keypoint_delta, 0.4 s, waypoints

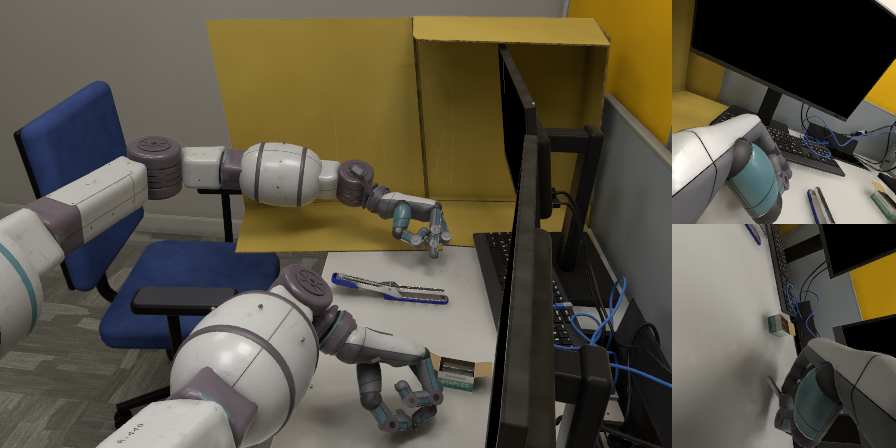R 119 647 619, 33 76 -55, 91 -10 41, 0, tips 24 45 133, 27 68 135, 9 55 84. L 203 617 1066, 21 51 -83, -98 18 -13, 0, tips 29 -54 100, 26 -59 153, 8 -54 93. Camera 671, 0 46 89, 100 -1 0

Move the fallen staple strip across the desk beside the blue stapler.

R497479501502499498509498503t500502499i501498499m500500500 L500500500t500499500i500499500m501500500
